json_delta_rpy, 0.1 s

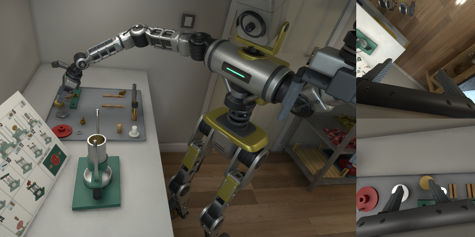R 469 -649 73, 47 -19 -86, -38 -93 0, 61. L 415 342 535, 0 0 -100, 0 100 0, 110. Base. Camera 813 385 739, -62 -53 -57, -72 67 17

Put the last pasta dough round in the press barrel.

{"right": {"position": {"x": -1.3, "y": -7.7, "z": -4.1}, "rotation": {"roll": -0.1, "pitch": -0.6, "yaw": -2.5}}}
